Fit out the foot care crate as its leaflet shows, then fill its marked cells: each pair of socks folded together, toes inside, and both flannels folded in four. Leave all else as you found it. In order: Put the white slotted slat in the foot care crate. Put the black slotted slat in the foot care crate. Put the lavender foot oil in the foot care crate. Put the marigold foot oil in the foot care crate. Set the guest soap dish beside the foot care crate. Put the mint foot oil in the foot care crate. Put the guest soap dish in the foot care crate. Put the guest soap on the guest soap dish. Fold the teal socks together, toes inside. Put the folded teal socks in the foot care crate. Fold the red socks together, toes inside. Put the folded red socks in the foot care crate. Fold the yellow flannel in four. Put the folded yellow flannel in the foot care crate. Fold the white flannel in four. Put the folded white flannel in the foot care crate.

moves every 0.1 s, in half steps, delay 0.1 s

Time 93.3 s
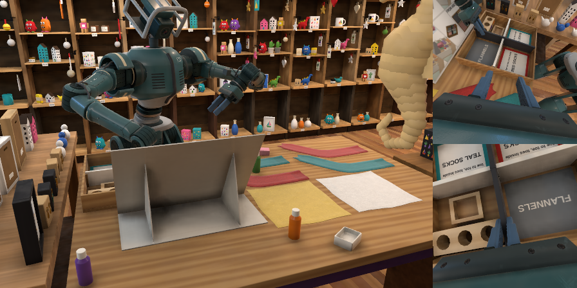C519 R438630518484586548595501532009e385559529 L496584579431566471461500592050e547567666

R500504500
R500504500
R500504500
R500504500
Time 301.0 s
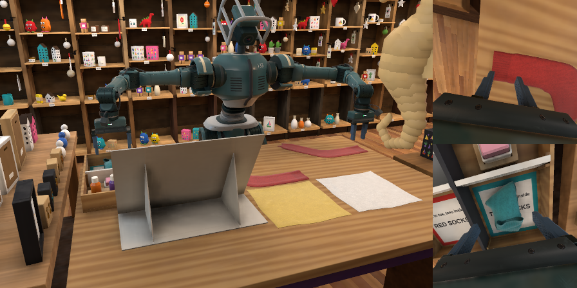C519 R405616559500600499406500465104e403560635 L662628624500600500405500470044e663564698

R593484510500466500500
R603490511502464500494
R607492510502466500500
R607490510500466500494
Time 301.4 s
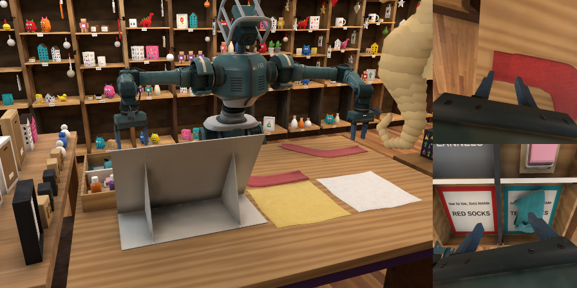C519 R426614562499600500418499443092e404560634 L662628624500600500405500470044e663564698

R607490512500466500500
R607492512502466500494
R607492510502466498500
R607492512500466498495
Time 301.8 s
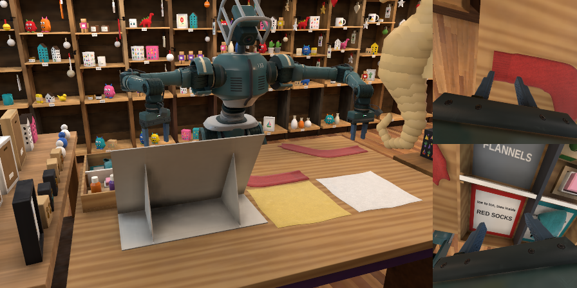C519 R448612564499600500435499424080e407562627 L662628624500600500405500470044e663564698

R604494519500466500500
R601496525500466500496e523506454
R596500532500466500500e526504456
R592502537500466500497e526504458
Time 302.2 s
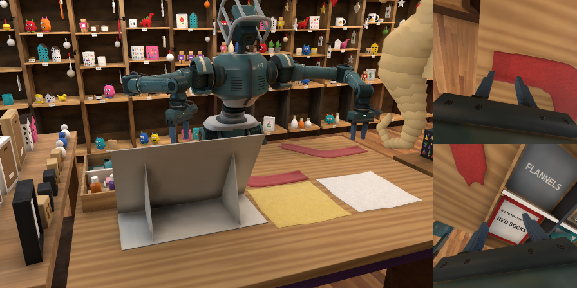C519 R470611570499600499455499410071e412563617 L662628624500600500405500470044e663564698

R591504541502466500500
R591504541502466498496
R591504543502466498500
R591504543500466500496
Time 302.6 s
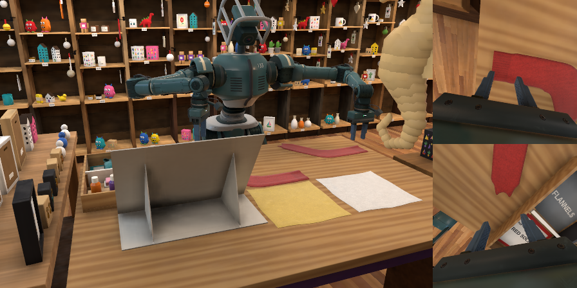C519 R489611579500600500479500402064e420565607 L662628624500600500405500470044e663564698

R591504543500466500500
R589506541500466500497
R589506541500466500500
R591504543500466500496e583508447
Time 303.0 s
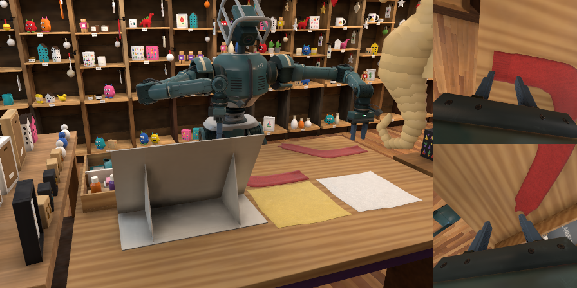C519 R508612588499600499504499400057e434568595 L662628624500600500405500470044e663564698

R591502543502466498500e590502452
R591504543502466498496
R591504543500466500500
R591502541500466500497
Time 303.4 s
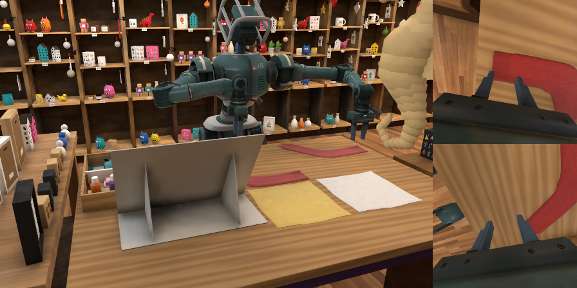C519 R525613596500600500526500403049e448569587 L662628624500600500405500470044e663564698

R589504543500466500500
R589506543500468498500
R586508546500468498500
R580512549500472498500
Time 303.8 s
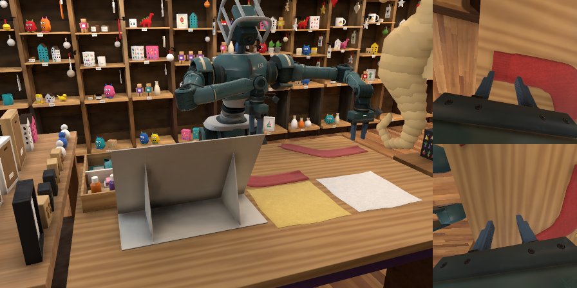C519 R546614606500600499551500414046e476571582 L662628624500600500405500470044e663564698

R574518552500474500500
R569522556502478500497
R567524557502478498500
R565524557500478498500
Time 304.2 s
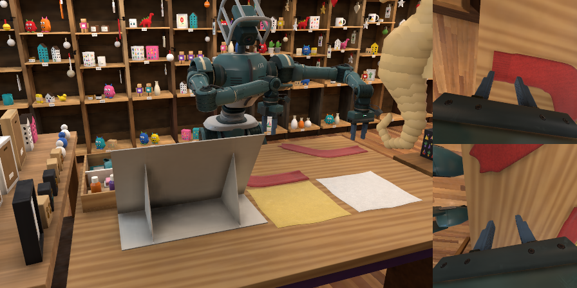C519 R561619618500600500566500425043e495573584 L662628624500600500405500470044e663564698

R565524557500480500500
R563524559500480500500
R561526554500480498500
R555528546500480498500 L500502500
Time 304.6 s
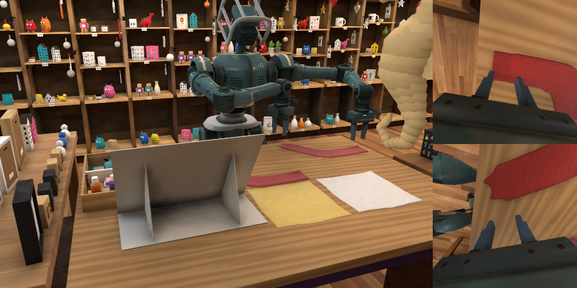C519 R574624630500600499576500435043e511575590 L662628624500600500405500470044e663564698

R546532538 L500512500500498500500
R538536527500496500500 L500522502
R531538520 L500526502
R524536515 L500524500
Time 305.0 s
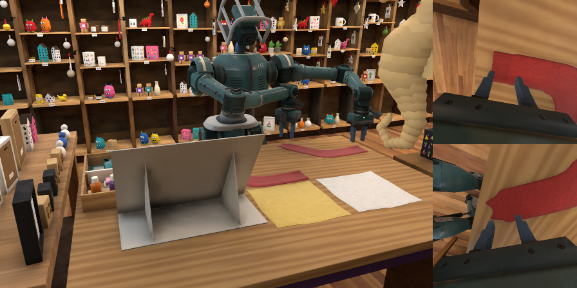C519 R583631636500600500580500440043e520578596 L662632625500600500405500469044e663565698

R515522508 L500516500
R507508503
hold
R498500500
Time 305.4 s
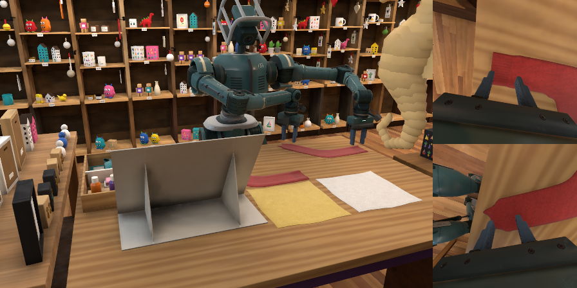C519 R585634638500600500580500440043e521579597 L662634625500600500405500469044e663565698

L500500500
hold
R500506500 L500506502
R500518500 L500518502
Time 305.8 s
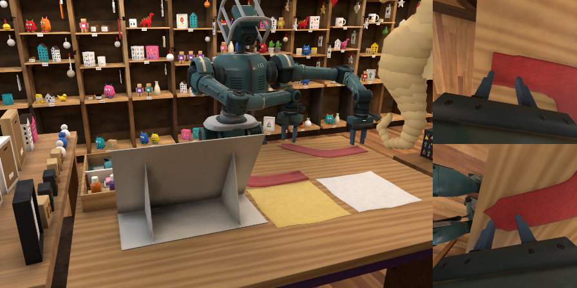C519 R585635638500600500580500440043e521579597 L662634625500600500405500469044e663565698

R502528500 L499528504
R502532500 L499530504
R500524502 L498524502
R500512500
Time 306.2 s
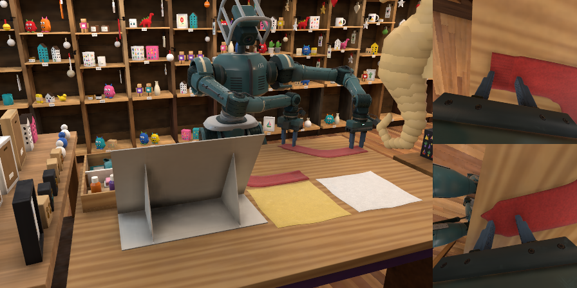C519 R585640638500600500580500440043e521582598 L662640625500600500405500469044e663567698

hold
R500500500
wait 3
R500502500 L500502500
R500504500 L500506500
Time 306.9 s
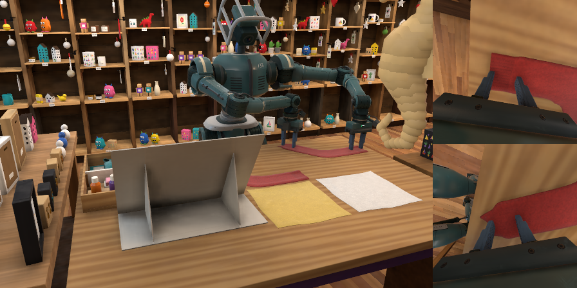C519 R585641638500600500580500440043e521582598 L662640625500600500405500469044e663567698

R500506500
R500506500 L500506500
R504506497 L494506499
R509504493500500500490 L488506498500500500490
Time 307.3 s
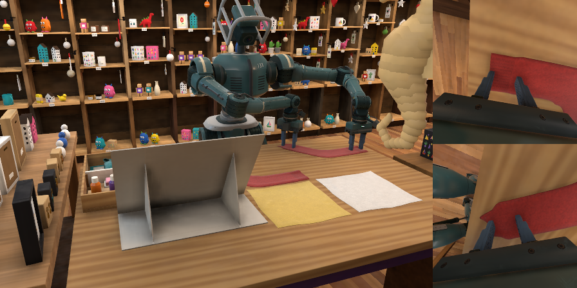C519 R585641637500600499580499440043e521582598 L661640625501600500405501469044e663567697

R513504490500500500490 L485506496500500502490
R512506488500500500490 L485506494500500502490
R513504490500500502490 L483506494500500502490
R513504490500500502490 L483506496500500502490
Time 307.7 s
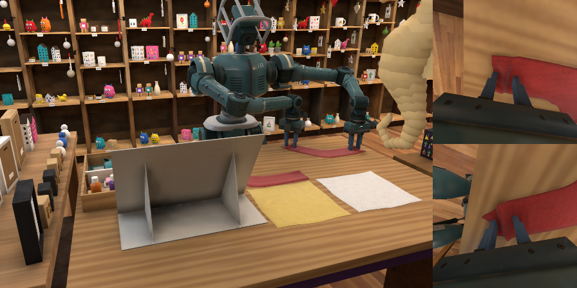C519 R588641636501600499580499440024e522582599 L659641624500600500405500469024e663567696

R507504493500500500490 L490506498500500502490
R503504495500500500490 L494506499500500500490
R500506498500500500493 L498506500500500500493
R500504500500500500494 L498506502500500502494
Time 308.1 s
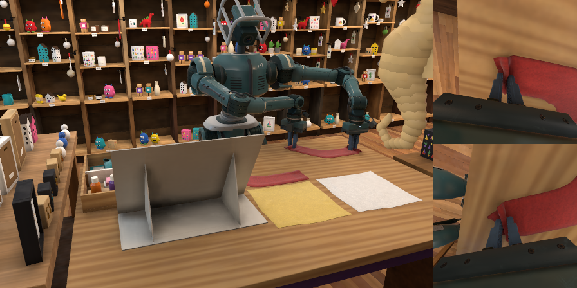C519 R589641635501600500580499440005e523582599 L657640624501600499405501469006e663567696

hold
R498506500
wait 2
L500506502502500500490
hold
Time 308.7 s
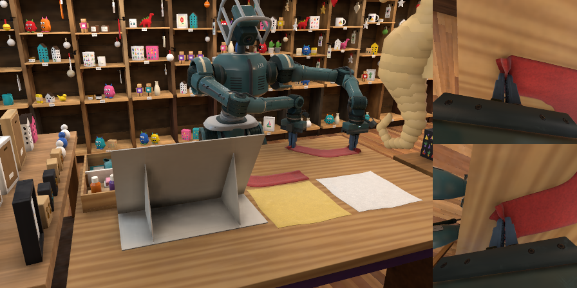C519 R589641635501600499580499440004e522582599 L657640624500600499405500469004e663567696

hold
R498504500
hold
R500506500
hold
hold
hold
hold
hold
R500504500
hold
hold
R500506500
hold
hold
hold
hold
hold
hold
hold
R500504500
hold
R500506500
hold
hold
hold
hold
hold
hold
hold
R500504500
hold
R500506500
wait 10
R497486494500500502500 L497488494
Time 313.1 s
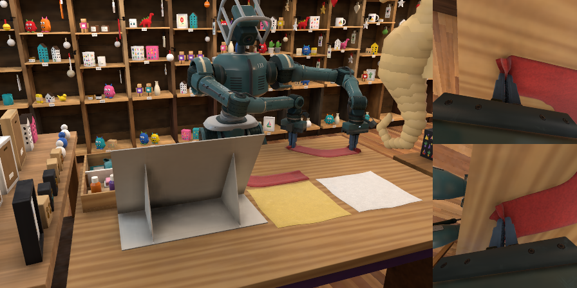C519 R589641635501600500580499440004e523582599 L657640624500600500405500469004e663567696

R496466486 L496468488
R495452482 L495452482500502502500
R493450483502500502500 L495450481
R493448477 L493448477
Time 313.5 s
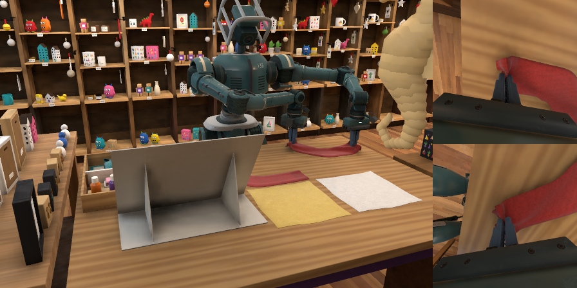C519 R588633632500600500580500440004e521577597 L656632621499600500405499469004e663566694

R490448471 L490448471
R487446470 L487444468
R483446468 L483444466
R479448465 L476448463
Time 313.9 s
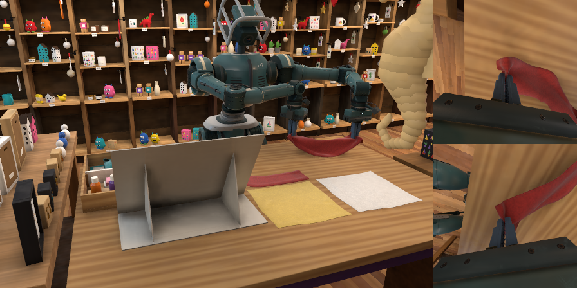C519 R586623626499600500580501440004e519573594 L654622615499600500405499469004e663565690

R470454462 L468456462
R460462460 L458464460
R449468457 L449470457
R445474456 L443474454
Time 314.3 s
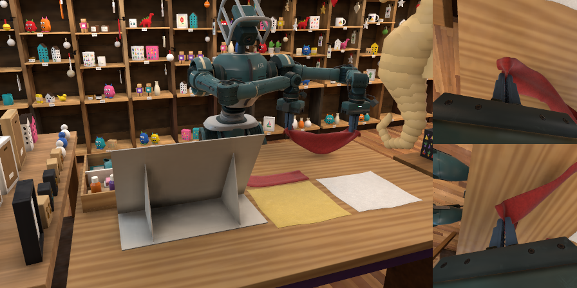C519 R577613617499600500580501440004e508567588 L645612606499600500405499469004e662563678

R443478454e436482475 L440478452e485490438
R442484450e432472476 L442484450e479488438
R442488448500500500500e430476480 L442490448
R443494446 L443496446
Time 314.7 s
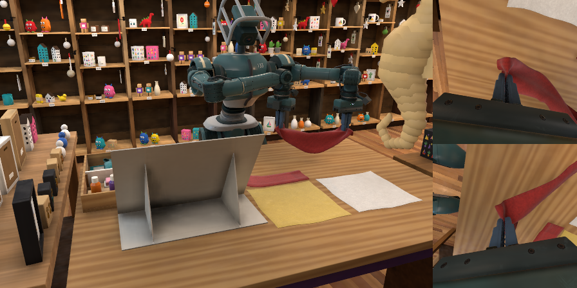C519 R565609606500600500580500440004e494562583 L633609595499600500405499469004e657562665

R445498445 L445500442
R445500443 L445500442
R445502443 L445502442
R445502443 L445502443
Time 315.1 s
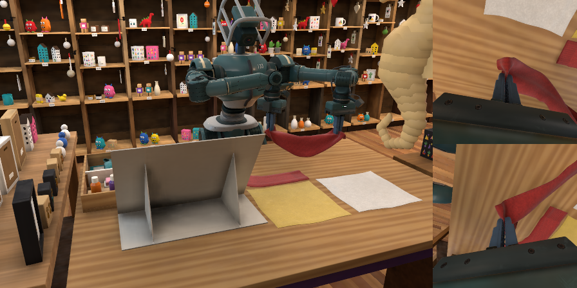C519 R555609596500600500580500440004e483562581 L622608584499600501405499469004e652562654

R445500443 L445500443
R445500443 L445500443
R445500443 L443500442
R445500443 L443502442
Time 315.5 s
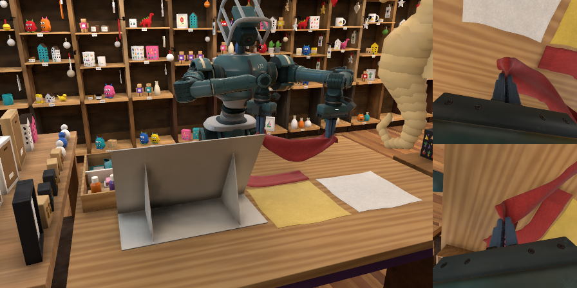C519 R543609584499600500580501440004e470563581 L611609572499600501405499469004e642561641

R445500443 L445502442
R445502443 L447502443
R445502443 L445500443
R443500444 L445500442
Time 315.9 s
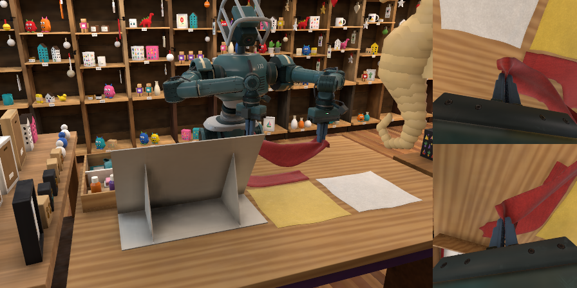C519 R530609570499600500580501440004e457563584 L598609558499600501405499469004e624561627

R448500449 L447500445
R467500469 L467502467
R488500488 L488500488
hold
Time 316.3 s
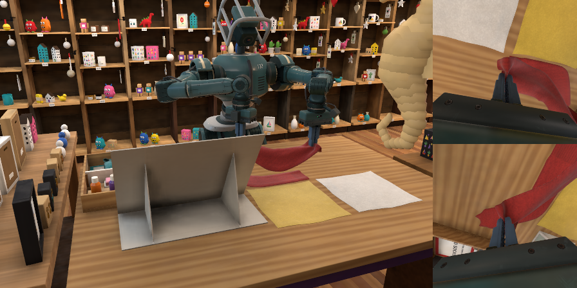C519 R523609563499600500580501440004e452563585 L590609551499600500405500469004e612560622

R502500502500500500500 L502500500500500500500
hold
hold
R500500500
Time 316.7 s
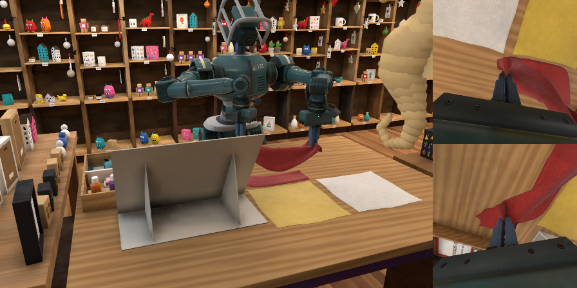C519 R523609563499600500580501440004e452563585 L591609551499600500405499469004e612560622

hold
hold
hold
hold
hold
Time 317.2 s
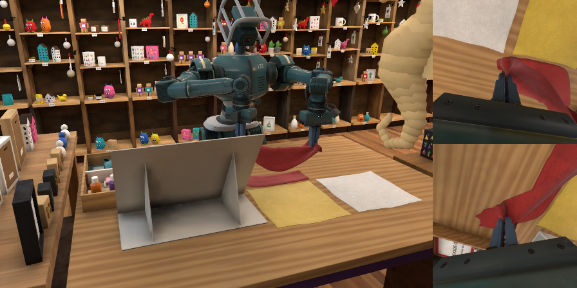C519 R523609563499600500580501440004e452563585 L591609551499600500405499469004e612560622

B500498500
B501492500
L500500500 B501483499
B502475498
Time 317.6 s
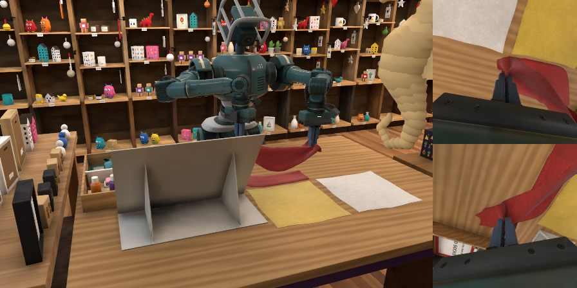C519 R520609562499600500580501440004e449563584 L588609549499600500405499469004e609560621

B502471498
B502470498
B502471498
B502475499
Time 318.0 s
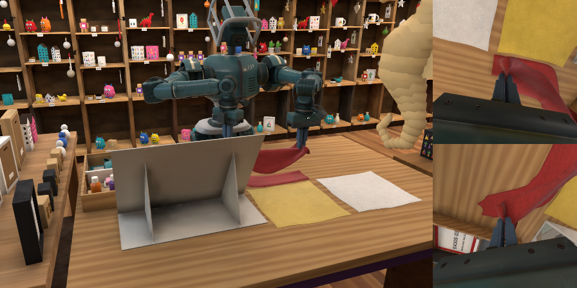C519 R509609558499600500579501439004e440563581 L577609545499600500405499470004e600560617

B501482499
B500492499
hold
hold
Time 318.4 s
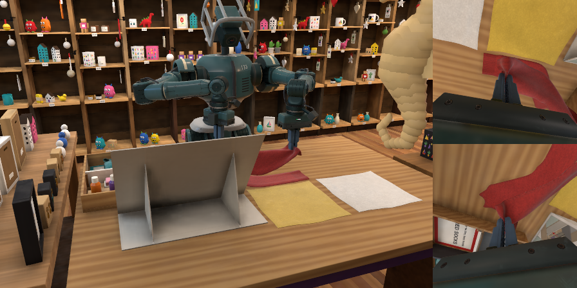C519 R502609556499600500579501439004e432563578 L570609542499600500404500470004e592560613

hold
hold
hold
hold
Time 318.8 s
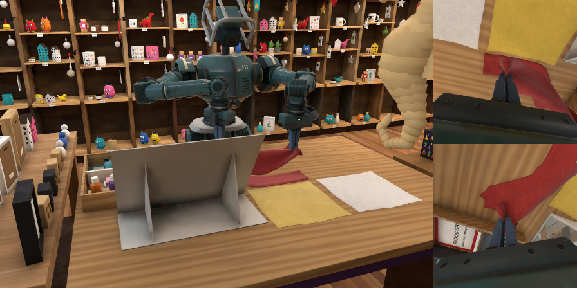C519 R503609556499600500579501439004e432563578 L571609542499600500405499470004e593560613

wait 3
R498516488 L499516490
R496532476500498500500 L497532480500498498500
R499542478 L498542484
R501542492 L502542498
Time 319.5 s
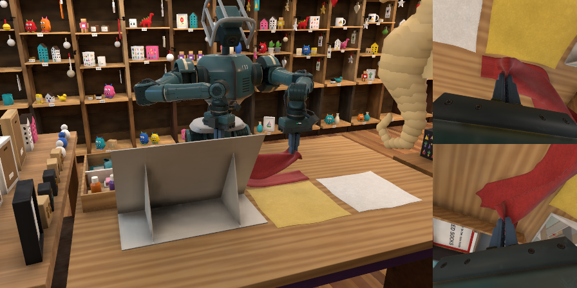C519 R502614552499600500580501440004e433566578 L570614540500600501405500470004e588562612

R503540508500500498500 L503540510
R503540518 L505538518
R503538522 L503536520
R505536521 L505534521
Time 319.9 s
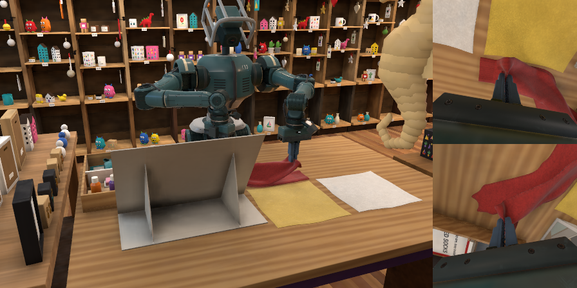C519 R503623555500600500580500440004e432570579 L571623543500600500405500470004e593567614

R505534519 L505534521
R503532520 L505532519
R503532518 L503532518
R504534516 L502532516500498502500
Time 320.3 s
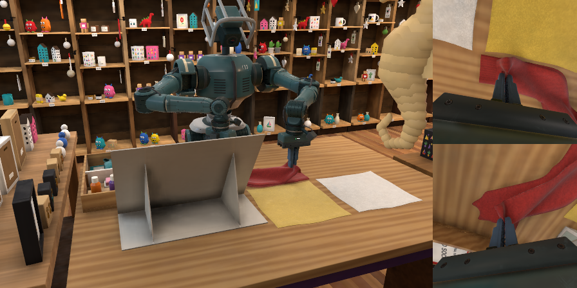C519 R504630559500600500580500440004e431573579 L572630547500600500405500470004e599570616

R504534516 L502532516
R502534516 L504534516500500500500
R502534514 L504534514
R502532512 L502532514
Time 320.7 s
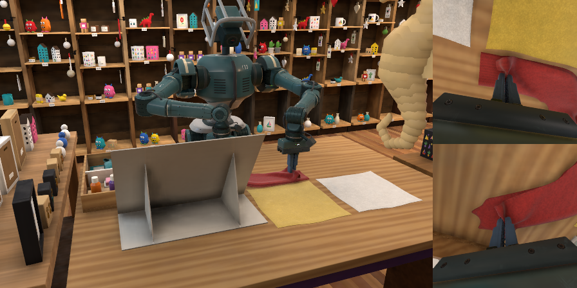C519 R505637562500600500580500440004e431576580 L572637550500600500405500469004e602574618

R503520510 L501520508
R501508504
L500500500
hold
hold
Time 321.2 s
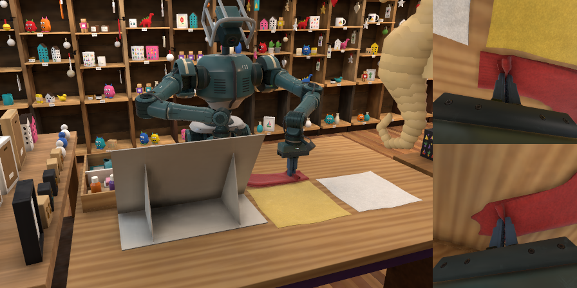C519 R505640563500600500580500440004e432577580 L573639551500600500405500469004e602575619

R498500500498500502512 L502500502500500500513
R496500503498500502527 L504500501500500500527
R495500507500500500500 L509500503
R489502508500500500526 L512502502500500500528
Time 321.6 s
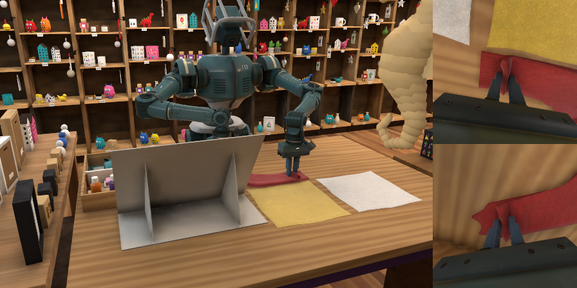C519 R504640564500600500580500440027e431577580 L574639551500600500405500469026e603575619

R489502508 L513502504
R489502508 L513502504
R489500508 L513502504
R489500508 L513502504
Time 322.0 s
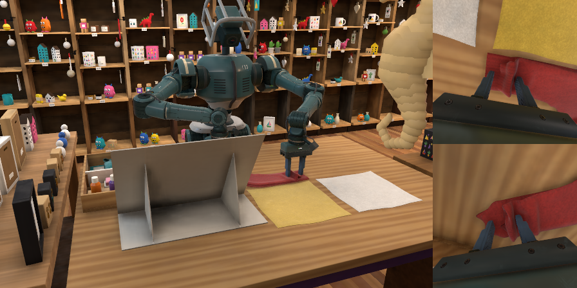C519 R502640566500600500580500440044e429577581 L576640552500600500405500469045e605575620

R493500505 L509500503
L504500501
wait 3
R500502500 L500502500
R500506500 L500506500
